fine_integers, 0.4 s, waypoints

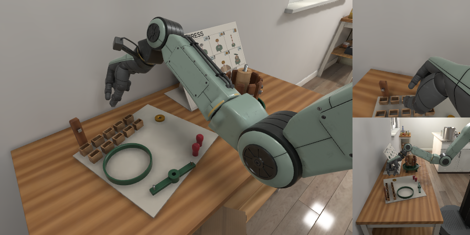R 756 58 193, 6 49 -87, 99 -14 -1, 10, tips 19 36 148, 21 77 150, 8 52 89, -13 48 79. Base. Camera 231 245 518, 60 -51 -61, -66 -75 -1
75640,5772,19299,-20743,-17929,-5441,1013,1905,3560,14820,2073,7717,14984,831,5249,8937,-1341,4820,7944,0,0,0

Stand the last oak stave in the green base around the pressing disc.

80908,16460,16384,-18530,-19799,-4848,1007,1917,3543,14823,2017,7695,14983,828,5243,8940,-1344,4822,7907,-7,1,4
